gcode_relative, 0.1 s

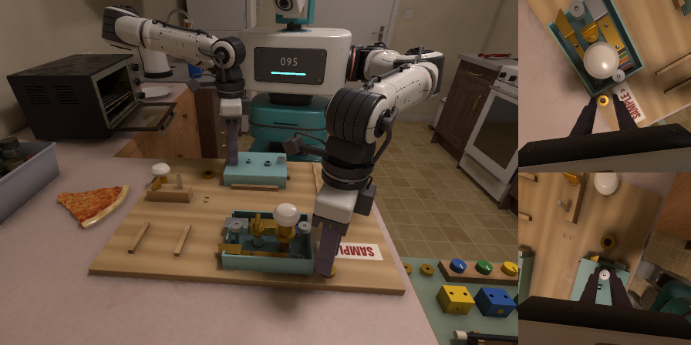R 355 -111 974, 0 -1 -100, -95 -31 0, 23. L 625 143 950, 0 0 -100, -97 24 0, 39. Base. Camera 968 95 1331, -83 -18 -53, -22 98 0

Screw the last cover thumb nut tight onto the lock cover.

T1 G91 G1 X0.0 Y0.0 Z0.0 A0.0 B0.0 C-1.0 S37.9
